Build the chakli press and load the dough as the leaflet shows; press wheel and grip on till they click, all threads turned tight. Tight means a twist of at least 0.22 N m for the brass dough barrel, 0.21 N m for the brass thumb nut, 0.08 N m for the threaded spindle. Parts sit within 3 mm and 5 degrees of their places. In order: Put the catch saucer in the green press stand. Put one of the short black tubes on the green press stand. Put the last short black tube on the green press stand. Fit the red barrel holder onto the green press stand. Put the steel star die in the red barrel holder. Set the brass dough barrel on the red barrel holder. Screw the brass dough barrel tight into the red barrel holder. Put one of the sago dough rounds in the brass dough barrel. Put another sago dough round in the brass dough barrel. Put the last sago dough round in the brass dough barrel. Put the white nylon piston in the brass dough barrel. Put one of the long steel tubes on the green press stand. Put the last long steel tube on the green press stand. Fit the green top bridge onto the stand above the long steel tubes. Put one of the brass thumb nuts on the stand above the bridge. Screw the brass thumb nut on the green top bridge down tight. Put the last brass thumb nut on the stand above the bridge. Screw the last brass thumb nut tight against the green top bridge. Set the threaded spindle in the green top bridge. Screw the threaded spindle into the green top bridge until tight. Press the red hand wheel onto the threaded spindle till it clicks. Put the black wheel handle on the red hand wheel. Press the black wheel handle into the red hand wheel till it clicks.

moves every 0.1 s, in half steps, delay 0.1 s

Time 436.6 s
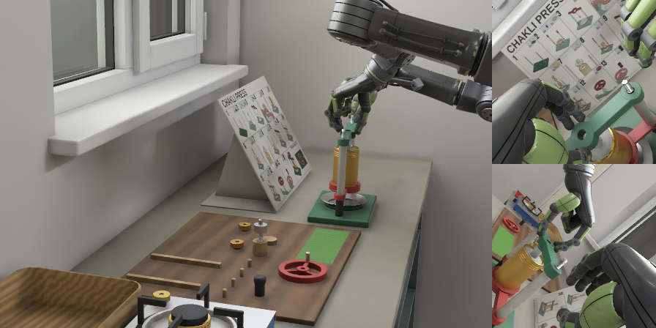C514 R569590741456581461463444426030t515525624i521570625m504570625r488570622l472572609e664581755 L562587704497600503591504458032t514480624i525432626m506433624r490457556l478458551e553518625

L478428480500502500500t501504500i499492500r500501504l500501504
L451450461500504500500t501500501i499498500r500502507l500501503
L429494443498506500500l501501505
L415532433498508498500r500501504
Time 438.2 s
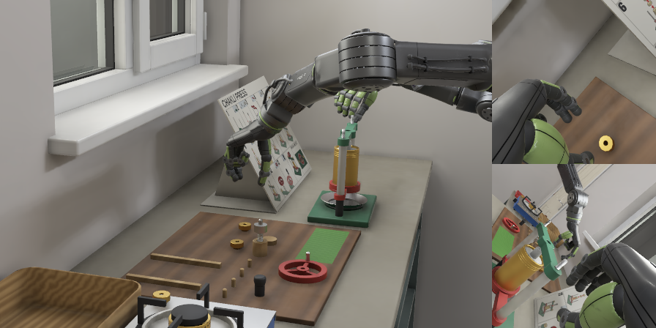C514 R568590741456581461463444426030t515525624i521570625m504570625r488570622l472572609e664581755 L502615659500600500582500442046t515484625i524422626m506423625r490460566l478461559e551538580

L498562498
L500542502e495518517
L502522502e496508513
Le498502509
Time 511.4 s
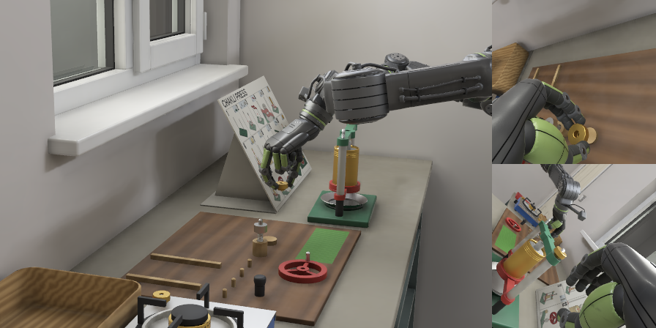C514 R576590752456580460463443426030t515525624i521569625m504570625r488570622l472572609e668578758 L523607654500600500593500538019t515471624i524438625m506435625r490459557l478459552e549550587

Re500500500 L582424565500480498500e487426598
L582420565500480500500r499499499e498406602
L580422563500480500500e510402600
L578426562500480498500e524402597
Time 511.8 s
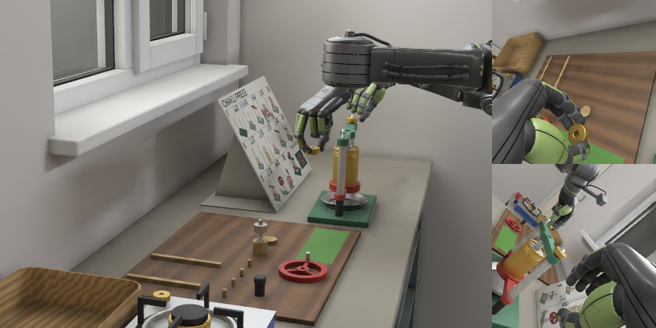C514 R576590752456580460463443426030t515525624i521569625m504570625r488570622l472572609e668578758 L541591668499600500586500551019t515471624i524438625m506435625r490458557l478458552e547536607

L570436555500482498500e532412585
L560450547500484498500e537424572
L546474534500488500500e533444554
L526508519e522470536
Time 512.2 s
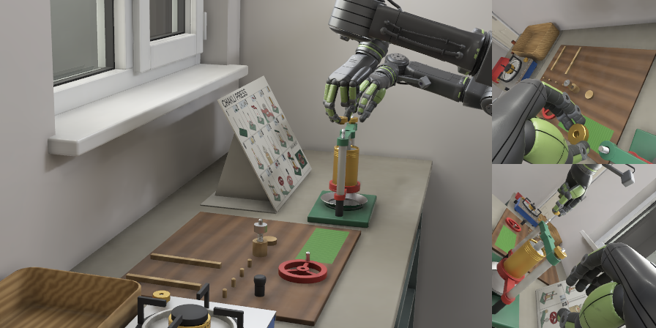C514 R576590753456580460464443426030t515525624i521569625m504570625r488570622l472572609e668578758 L557577681500600500578500563019t515471624i524438625m506436625r490458556l478458551e555514628

L509522506e510488518
hold
hold
hold
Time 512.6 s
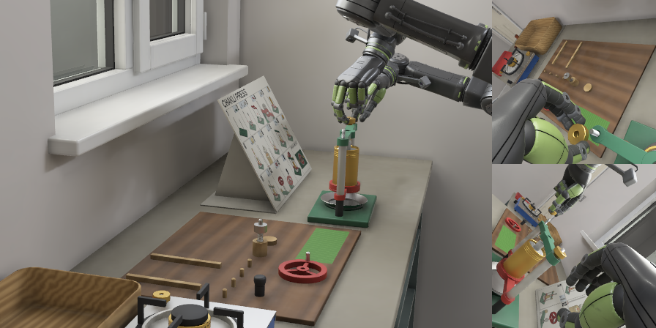C514 R576590753456580460463443426030t515525624i521569625m504570625r488570622l472572609e668578758 L559580683499600500577501564019t515471624i524438625m506436625r490458556l478458551e556512630

hold
hold
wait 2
L499500496
hold
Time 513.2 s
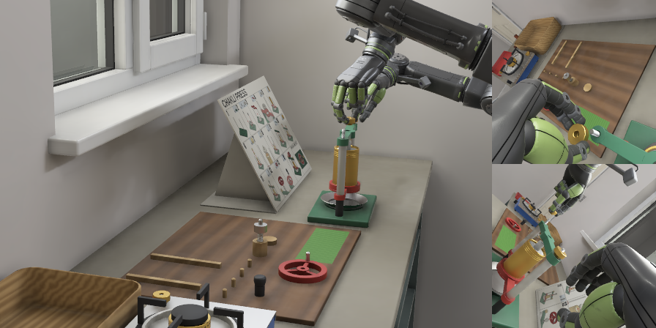C514 R576590753456580460463443426030t515525624i521569625m504570625r488570622l472572609e668578758 L559580683499600500577501564019t515471624i524438625m506436625r490458556l478458551e556512630

hold
L501498496
hold
hold
L498500500e503496504
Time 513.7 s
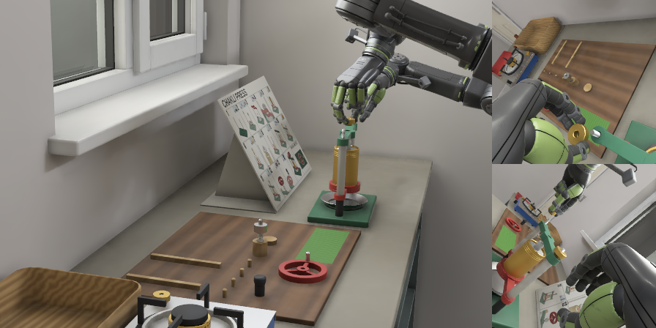C514 R576590753455580460463443426030t515525624i521569625m504570625r488570622l472572609e668578758 L559580683499600500577501564019t515471624i524438625m506436625r490458556l478458551e556513630

L495502503500498498500e505492505
L493502504e507490505
L492502502502500498500e507490503
L495502503e505490503
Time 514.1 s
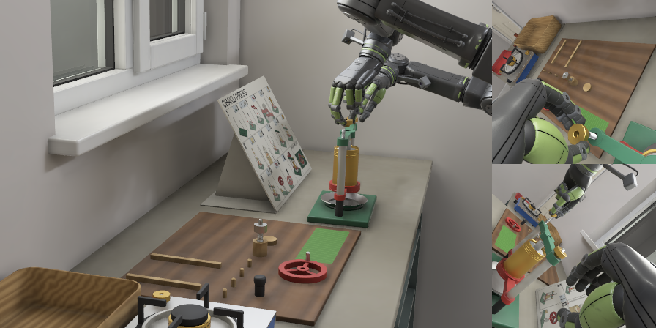C514 R576590753456580460463443427030t515525624i521569625m504570625r488570622l472572609e668579758 L557581684501600500576499564019t515471624i524438625m506436625r490458556l478458551e557510630

L494502501e505490505
L498504500e507490507
L500508498e506494507
L502508498e503498505
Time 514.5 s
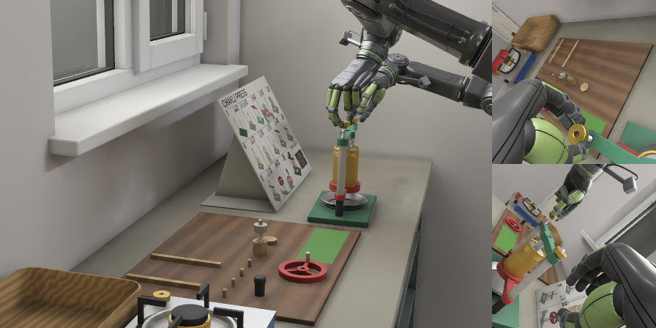C514 R576590753456580460463443426030t515525624i521569625m504570625r488570622l472572609e668578758 L556582685501600500576499564019t515471624i524438625m506436625r490458556l478458551e558509631

L502508498
L502510498t500489497r500499500l500500499
L500510498
L500510498
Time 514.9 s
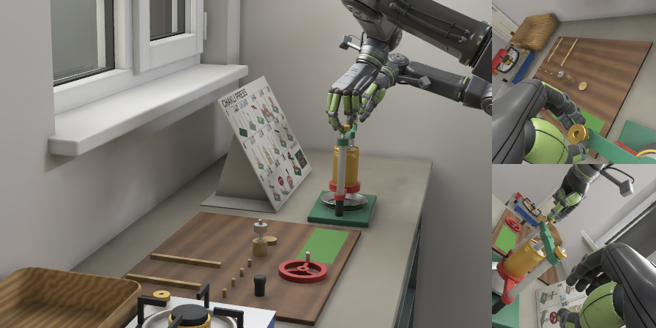C514 R576590753456580460463443426030t515525624i521569625m504570625r488570622l472572609e668578758 L556585684501600500576499564019t515471624i524438625m506435625r490457556l478458551e559509632

L502508498
L502508498
L501508496
hold
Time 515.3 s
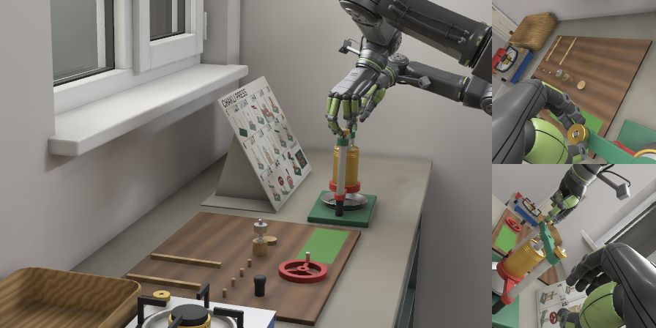C514 R576590753455580460464443426030t515525624i521569625m504570625r488570622l472572609e668578758 L556587685501600500576499564019t515471624i524439625m506435625r490457556l478458551e558510632

L502498498
hold
L502498498
hold
hold
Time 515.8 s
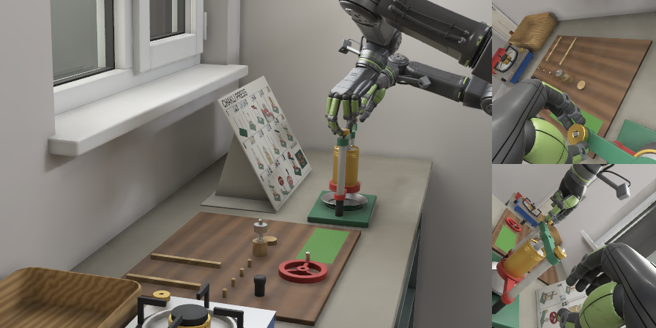C514 R576590753456580460464443426030t515525624i521569625m504570625r488570622l472572609e668578758 L556587685501600500576499564019t515471624i524439625m506435624r490457556l478458551e558510632

hold
L502498498500548500500t501486496i499507498m501506498
L502498498500594500500
L502498498500612500500e483488424
L502498498500614500500
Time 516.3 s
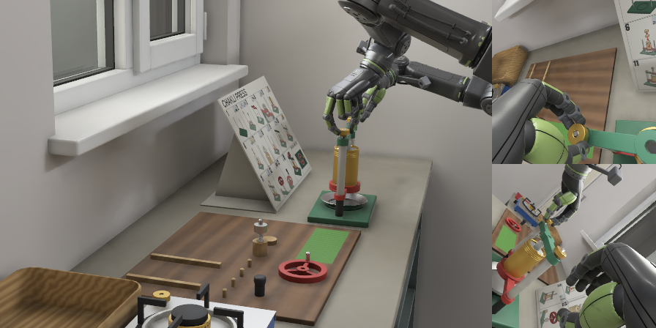C514 R576590753455580460464443426030t515525624i521569625m504570625r488570622l472572609e668578758 L556587685502600499599498514019t515471624i524439625m507435625r490457556l478458551e556508622

L502498498500612500500e482506402
L502498498500612500500t501486496
L502498498500610502500e492520398
L502500498500604502500
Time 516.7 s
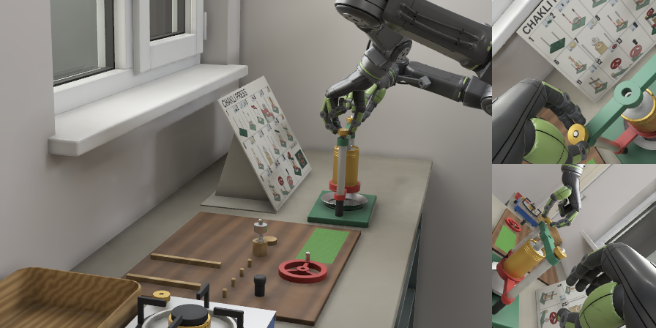C514 R576590753455580460463443426030t515525624i521569625m504570625r488570622l472572609e668578758 L557587685501600498583498444019t515471624i524439625m507435625r490457556l478458551e553510606

L502498498500590500500e503508436
L500498498500576500500
L500500498500568500500
L500498498500566500500
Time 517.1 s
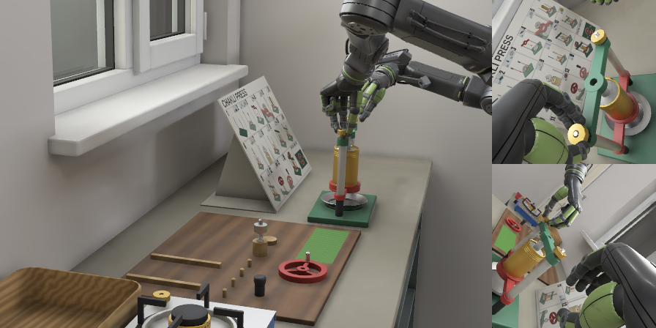C514 R576590752455580460463443426030t515525624i521569625m504570625r488570622l472572609e668578758 L557587684500600498532498405019t515471624i524439625m507436625r490457556l478458551e553512591

L500498498500564500500e489548484
L500500498500564500500e481576487
L500500498500564500500e481580498
L502500498498574500500e481588516
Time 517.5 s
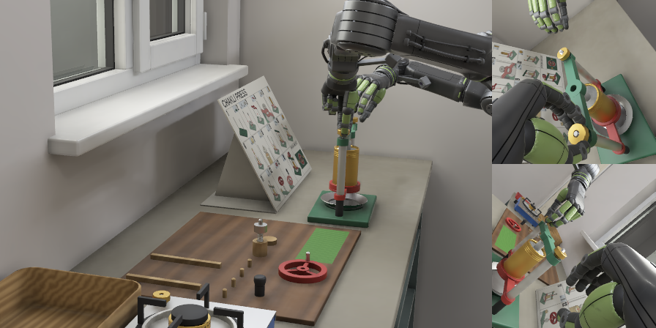C514 R576590752456580460463443426030t515525624i521569625m504570625r488570622l472572609e668578758 L557587684499600499479499402019t516471624i524439625m507436625r490457556l478458551e550525587

L502500498498586498500e482582534
L500500498498598498500
L502500498498608500500
L502500498500592500500
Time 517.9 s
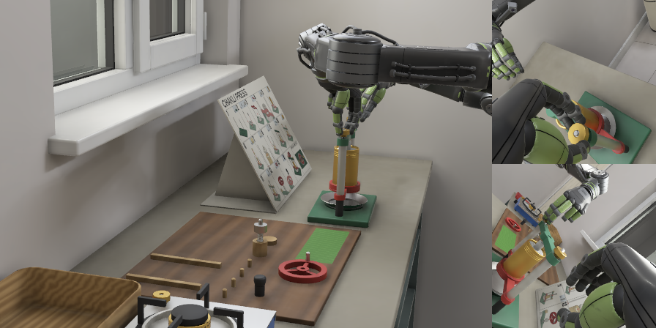C514 R576590752456580460463443426030t515525624i521569625m504570625r488570622l472572609e668578758 L557587684498600500421498439019t516471624i524438625m507436625r490457556l478458551e547538598

L502498498500548498500
hold
L504500497498502500500
hold
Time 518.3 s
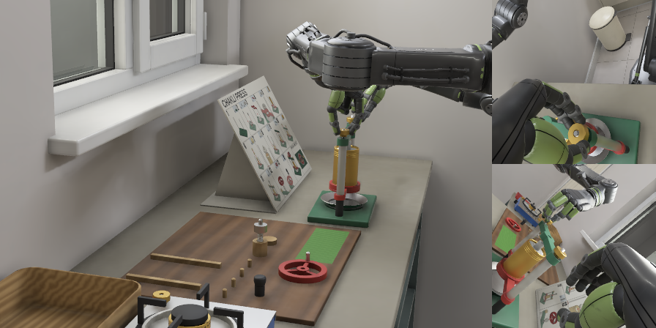C514 R576590752456580460464443426030t515525624i521569625m504570625r488570622l472572609e668578758 L557587684499600501410499457019t516471624i524438625m507436625r490457556l478458551e547539603

Lt500492498i499504499m500503499
L502500500t500499500i500501500m500501500
L502500502500478500500t500502500i500498500m500498500e500494490
L502502502500438500500t500504500i500496500m500496500
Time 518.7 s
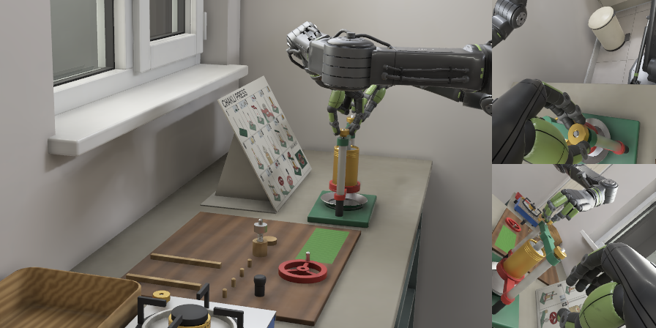C514 R576590752456580460463443426030t515525624i521569625m504570625r488570622l472572609e668578758 L557587684499600500411499455021t516472624i524438626m507435625r490457556l478458551e547539603

L502500502500408500500t500504500i500495500m500495500
L502498500502404500500m500497500e510474437
L500496500502410500500t500501500i500497500m500499500
L500496500502416500500i500496500r500501502l500501501e511462463
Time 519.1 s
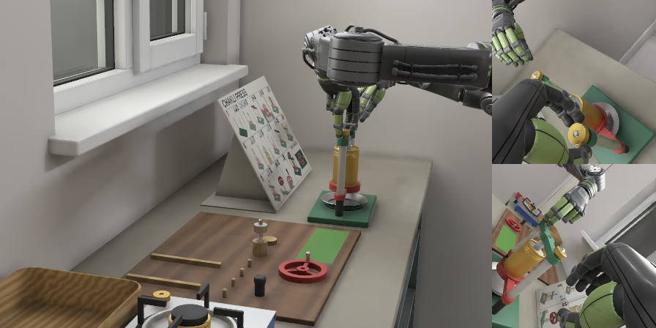C514 R576590752456580460463443426030t515525624i521569625m504570625r488570622l472572609e668578758 L557587684499600499462498408030t516476624i525433626m507431625r490457556l478458551e549534589

L502496502502420500500r500502506l501502505
L502496502502424500500i499498500m500499500r500501504l501501504
L500498500500426500500r500503504l500500504e503468505
L500498498500424500500t499500500r500502504l501501504
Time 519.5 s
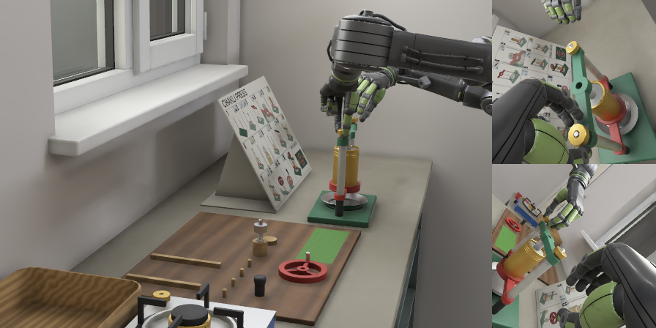C514 R576590752456580460463443426030t515525624i521569625m504570625r488570622l472572609e668578758 L557587685499600499511499401031t516476624i524430626m507430625r490459561l478460555e550528586

L500498500500418500500l501501504
L500498500502412500500
L500498500502404500500r500499501l500500502e494482573
L500498500502398500500r500499501
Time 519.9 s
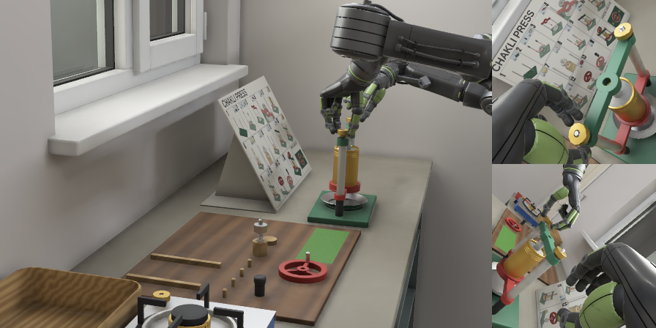C514 R576590752456580460463443426030t515525624i521569625m504570625r488570622l472572609e668578758 L556587684500600499567499426032t515476624i523430626m507430625r490461565l479461559e550524592

L500496500500396500500r500499501
L502498498500394498500e506490603
L501500496500394498500
L503498495498394498500e523476595
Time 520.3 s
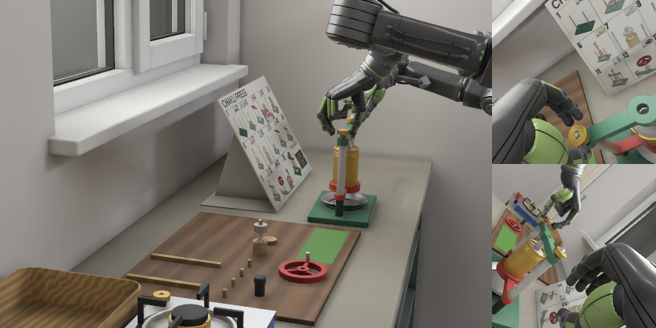C514 R576590753456580460463443426030t515525624i521569625m504570625r488570622l472572609e668578758 L556587684501600500600499504032t515477624i523430626m507430625r490460566l478461560e550521617

L505500497498394498500e539446592
L504496497498394500500e545442583
L502496498500410500500e535466560
L502496498500450500500
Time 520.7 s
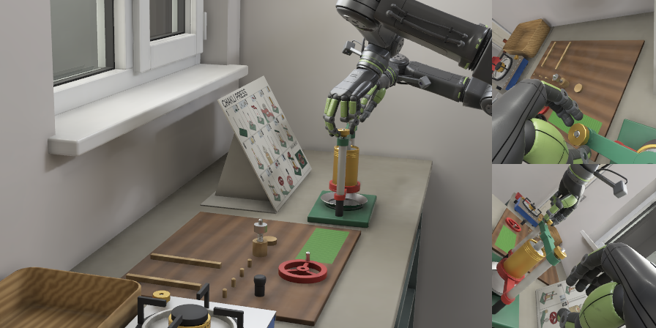C514 R576590753455580460464443426030t515525624i521569625m504570625r488570622l472572609e668578758 L556587684501600500571499570032t515477624i523430626m507430625r490460566l478461560e558511633

hold
hold
hold
L502500498502502500500t500495500i500505500m499504501
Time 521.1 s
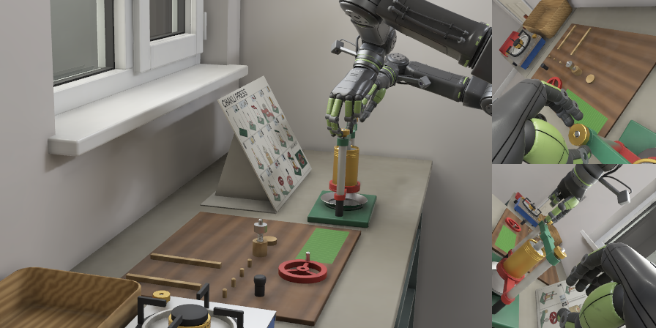C514 R576590752456580460463443426030t515525624i521569625m504570625r488570622l472572609e668578758 L556587684501600500566499575032t515477624i523430626m507430625r490460566l478461560e559511634

L499500496
L499498496500504500500t500495500i500506500m500505500
Lt500501500i500506500m500506500
L501498496500502500500i500506500m500506500
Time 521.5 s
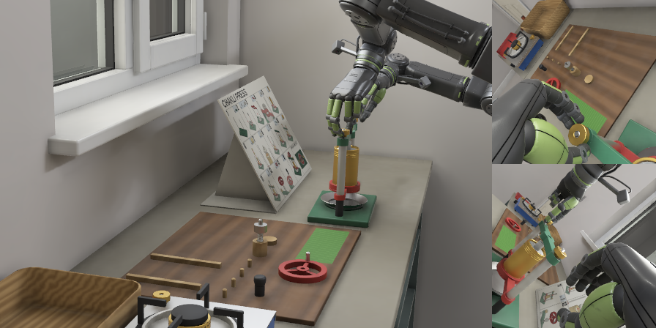C514 R576590753455580460463443427030t515525624i521569625m504570625r488570622l472572609e668578758 L556587684501600500568499574024t515474625i524435626m506434625r490460566l478461560e558511634

L499500496500510500500i500504500m500505500
L500500498500550500500t500498499i500502499m500501499
L500498500500594500500t501491499i500503499m500502499l501500499e490482453
L500498500500614502500t501486497i499506498m500504498r500500497l501500497
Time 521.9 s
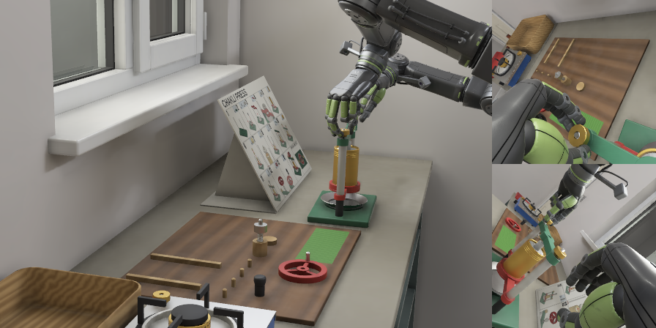C514 R576590753456580460464443426030t515525624i521569625m504570625r488570622l472572609e668578758 L556587684502600500584499554022t515475624i524438626m506439625r490460566l478461560e558510631

L500498500500616502500t501483496i499508498m500506498e483490416
L500498500500616502500r500500497
L500498502500616502500i498509497m500507497r500500497l501500497e483512393
L502498500500614500500
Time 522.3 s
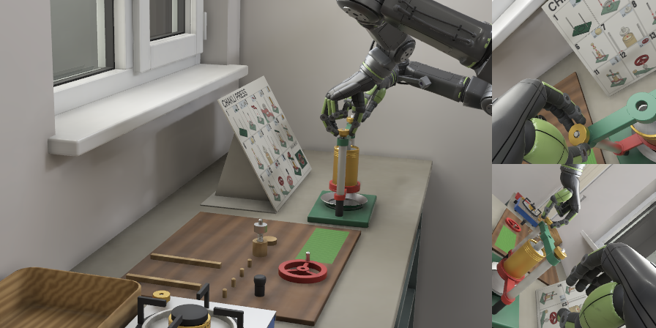C514 R576590753455580460463443427030t515525624i521569625m504570625r488570622l472572609e668578758 L556587684501600499595499470020t515473624i524438626m506439625r490460563l479461557e554508614

L502498500500608500500r500500497e495522403
L502498500500594502500r500499497l500500498e504506430
L504498499500578502500
L504498499500568500500
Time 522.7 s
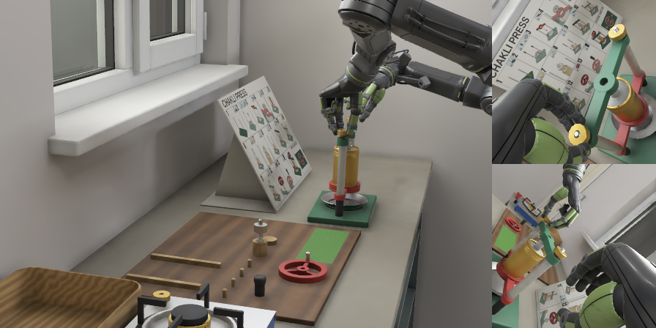C514 R576590752456580460463443426030t515525624i521569625m504570625r488570622l472572609e668578758 L556587685499600499549500413020t515473624i524438626m507439625r490460559l479461554e553511594

L502498498500566500500m499506498r500499498l500499498
L502498498500564500500e493528485
L502498500500562500500e484558489
L502498500500562500500r499499499l500499499e480576492
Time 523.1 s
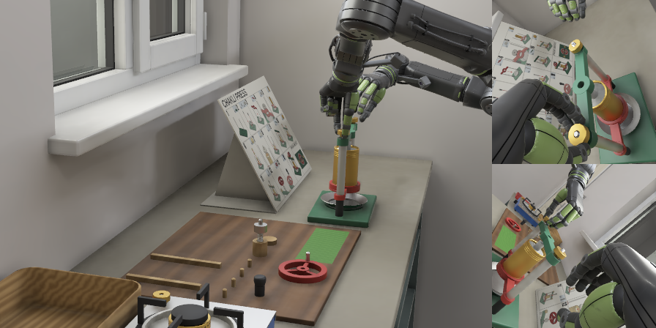C514 R576590753455580460463443426030t515525624i521569625m504570625r488570622l472572609e668578758 L557587685499600500503500400019t515473624i524438626m506439625r490458557l479460552e553514589

L502498498500568500500e480584504
L502498498498580502500e480588524
L502498498498590502500e482586544
L501500496500602500500
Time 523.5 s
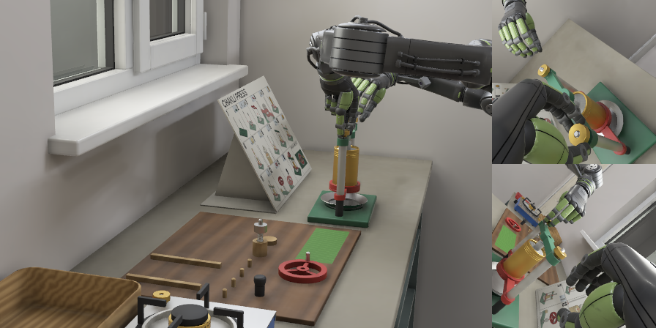C514 R576590752456580460463443426030t515525624i521569625m504570625r488570622l472572609e668578758 L557587685499600500451499413019t516473624i524438626m506439625r490458556l478459551e549531589

L503500495500606500500
L504498497500574500500
L502498498498530500500
Lt499486496i499510497r500499499l500499500
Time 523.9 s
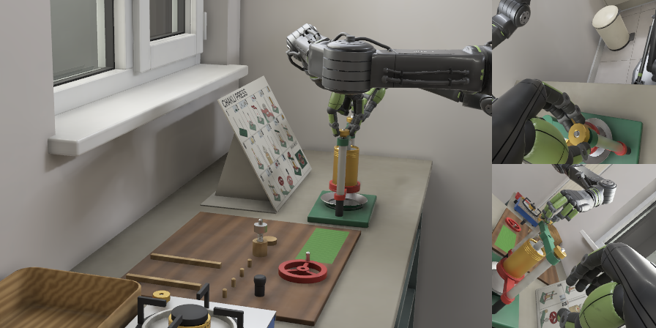C514 R576590753456580460463443426030t515525624i521569625m504570625r488570622l472572609e668578758 L557587684500600502410501457019t516473624i524438626m506439625r490458556l478459551e547540603

hold
L502498498500500502500t499488497i499508498m500505498
Lt500496499i499503499m500502499
L502498498500494500500t501501500i499499500m500499500r500501501l500501500
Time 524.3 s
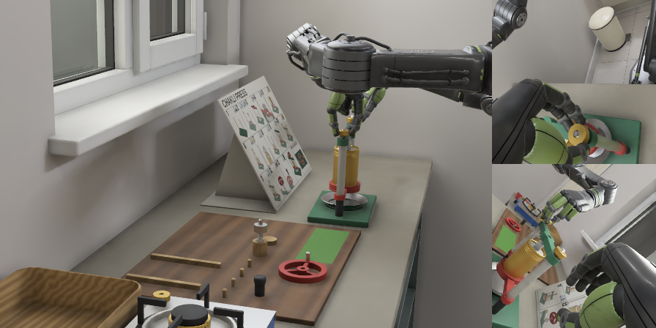C514 R576590753456580460463443426030t515525624i521569625m504570625r488570622l472572609e668579758 L557587684499600501410500457020t515473624i524438626m506439626r490457556l478458551e547540603

L500498498500458500500t501503500i499496500m500497500
L500498500500418500500t501504500i500495500m500496500
L500498498500404500500e508482429
L502498498502406500500t500499500i500497500m500496500r500501502l501500501e510466441
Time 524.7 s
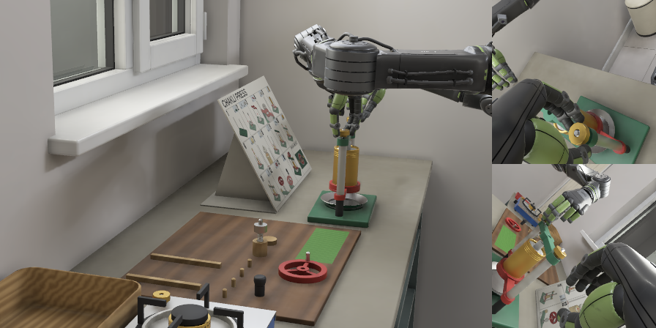C514 R576590753456580460463443426030t515525624i521569625m504570625r488570622l472572609e668579758 L557588685499600500433499425027t515476624i524434626m506435626r490458557l477459551e547540596

L502496500502412500500r500501504
L502496502502420500500r500501504l501502505
L500498502502424500500l500501504
L500498500502424498500r500500502l500501503e504470499
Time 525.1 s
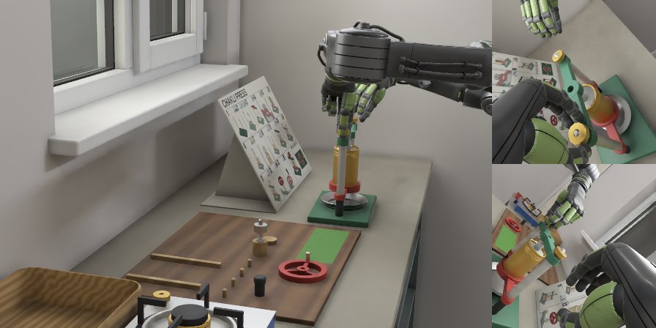C514 R576590752456580460463443426030t515525624i521569625m504570625r488570622l472572609e668578758 L556587685498600499497499400029t515475624i524431626m506432626r490459561l478461555e550532585

L500498500502424498500r500500502l501500502
L500496500500422500500r500500502l501500502
L500498500500416500500r500500502e493488544
L500496500502408500500r500500502l500500502
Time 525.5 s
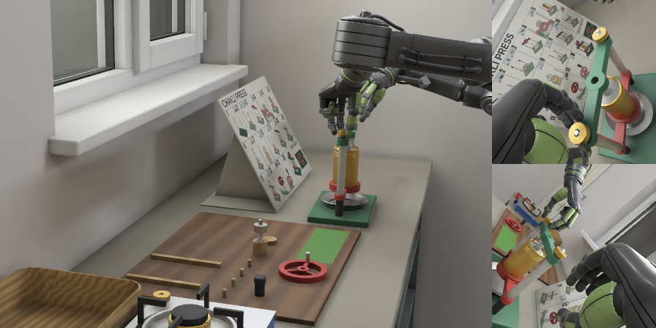C514 R576590752456580460463443426030t515525624i521569625m504570625r488570622l472572609e668578758 L556588684500600499546499411028t515475624i524431626m506432626r490459563l479461557e550529588

L500498498502400500500r500500502e494482581
L502498498500396500500t500499500
L502498500500394500500
L502498500500394498500e509490606
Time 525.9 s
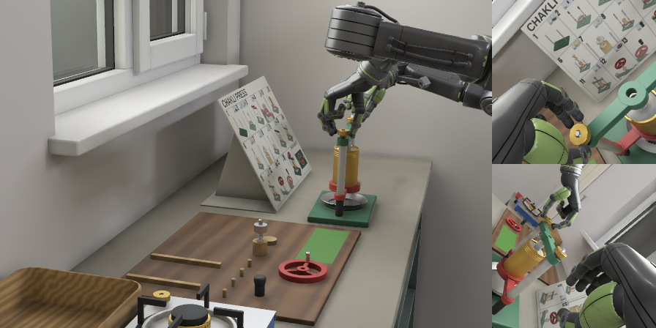C514 R576590752456580460463443426030t515525624i521569625m504570625r488570622l472572609e668578758 L556587684500600500597500474029t515475625i524431626m506432626r490459565l478461559e548525609

L502498498500394498500t500498500e520466600
L501498496500394498500t501498500e535438593
L503498495498394498500e544432587
L503496495500396498500t501498500e541450573
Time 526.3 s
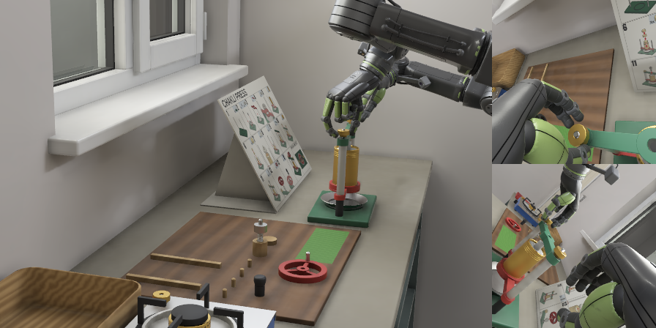C514 R576590753456580460463443426030t515525624i521569625m504570625r488570622l472572609e668578758 L556588684501600500591499541029t514475625i524431626m506432626r490459565l478461559e552518624

L502496498500428498500
L499498496500470498500e510494518
Lt501498499
L501498496
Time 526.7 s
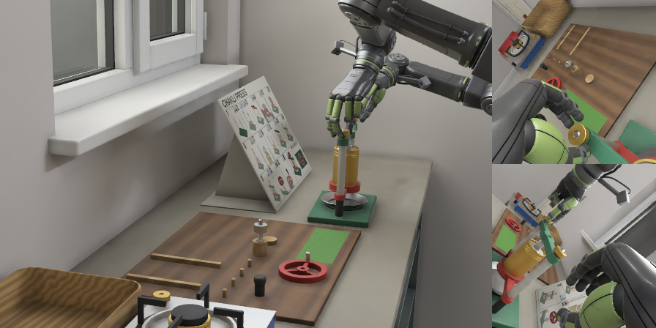C514 R576590753456580460463443426030t515525624i521569625m504570625r488570622l472572609e668578758 L556587684501600500566499575029t515475625i524431626m506432626r490459565l478461559e558511634

Lt501497499i500505500m501504500r500501501l501500501
Lt500499500i500506500m501506500
L500498498500502500500i500507500
Li500507500m500506500
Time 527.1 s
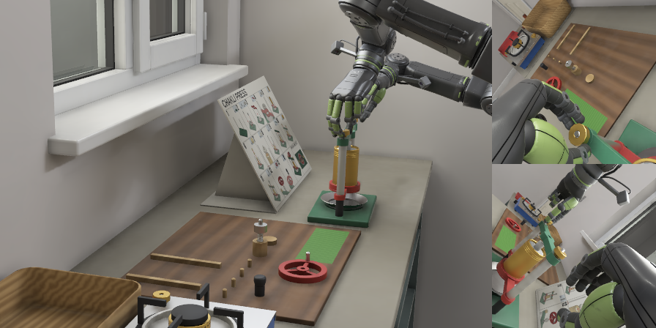C514 R576590753455580460464443426030t515525624i521569625m504570625r488570622l472572609e668578758 L556587684502600500566499575024t515475624i524436626m507436626r490460566l479461560e558511634

L501498496500506500500i500507500m500501500
L502498498500542500500t500496499i500503499m500502499
L500500500500586502500t501490498i499504498m499503498r500499498l500500499
L500498500500612502500t501484496i498506497m499506497r500500497l500500497e485484434
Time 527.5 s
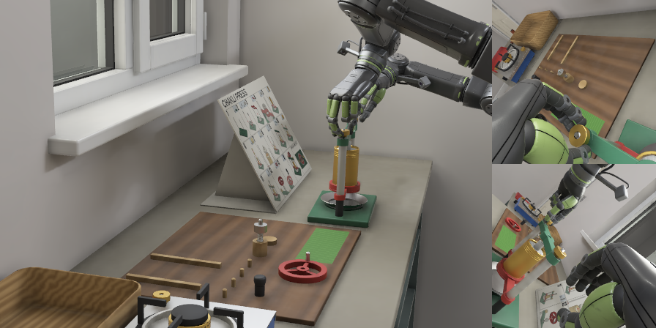C514 R576590753456580460463443427030t515525624i521569625m504570625r488570622l472572609e668578758 L556587684502600500581499558022t515476625i524439626m507438626r490460566l479461560e558511632

L500498500500618502500t501484496i498507497m499507497
L500498500500616500500t500484496i499508497r500500497l501500497e483496404
L500498498500616500500r500500497
L502498498500614502500l501499498e486520389
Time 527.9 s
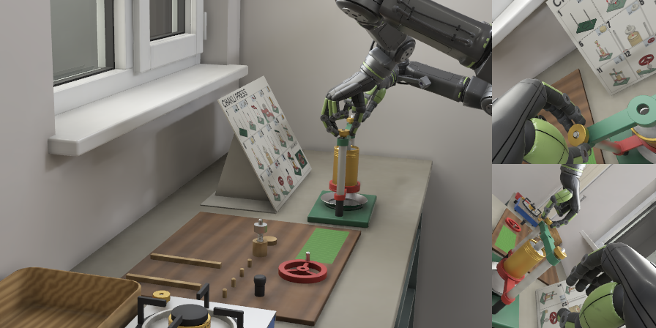C514 R576590753455580460463443427030t515525624i521569625m504570625r488570622l472572609e668578758 L556588684501600499597499475020t516474624i524440625m506439625r490460562l479461556e554509615

L502498498500610502500r500500497l500500498
L502498498500598502500e500516420
L500498498500580500500t499485496r500499497l500500498e506502450
L500498498500570500500
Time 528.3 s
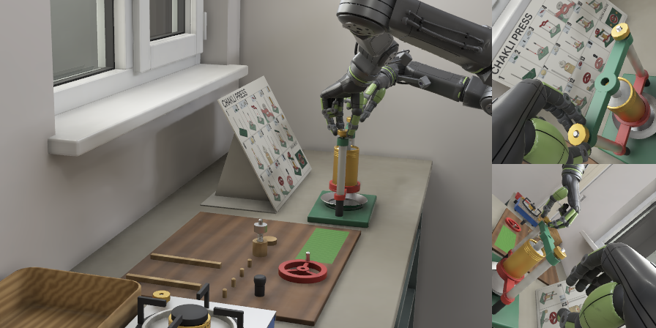C514 R576590752456580460463443426030t515525624i521569625m504570625r488570622l472572609e668578758 L557588685499600499546499411020t516473624i524439626m506439625r490460559l479460554e553512593

L500498498500566500500
L500498498500564500500i498509497r500499498l500499498
L500498500502562498500e487550484
L500498500502560498500e481576486
